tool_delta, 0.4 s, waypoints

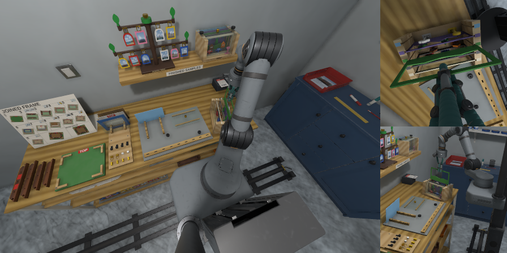R 263 607 606, 1 100 1, 54 1 -84, 7. Camera 863, 0 84 54, 100 0 0

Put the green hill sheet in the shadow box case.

R500499506500500500493
